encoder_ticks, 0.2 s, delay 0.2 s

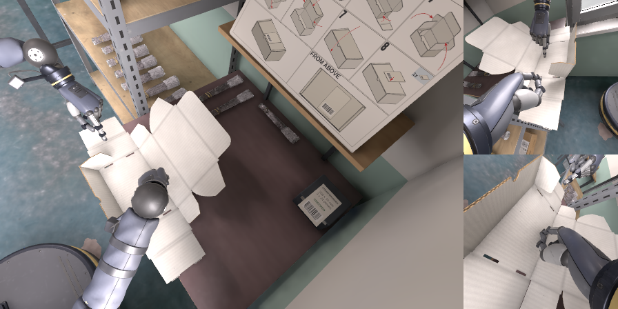R joints 51 11 -35 71 52 -83 -61, 632 -69 805, 23 -16 -96, 6 99 -15, 0, tips 33 78 94, 29 110 122, 5 40 64, -10 37 59, -22 38 54. L joints 71 52 -78 78 116 -62 -37, 562 223 843, -23 -18 -96, -54 84 -2, 0, tips 33 -78 94, 29 -110 122, 5 -40 64, -10 -38 59, -22 -38 55. Torso joints 618. Base. Camera 582 -327 1528, 37 30 -88, 79 -61 13
2625,2176,1649,2852,2644,1101,1357,0,33,78,94,29,110,122,5,40,64,-10,37,59,-22,38,54,2860,2634,1160,2940,3363,1344,1632,0,33,-78,94,29,-110,122,5,-40,64,-10,-38,59,-22,-38,55,618,0,0,2048

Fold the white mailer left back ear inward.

2627,2167,1622,2831,2617,1099,1357,0,33,78,94,35,108,122,5,40,64,-10,37,59,-22,38,54,2890,2626,1132,2885,3353,1335,1807,0,33,-78,94,29,-110,122,5,-40,64,-10,-38,59,-22,-38,55,617,0,0,2048
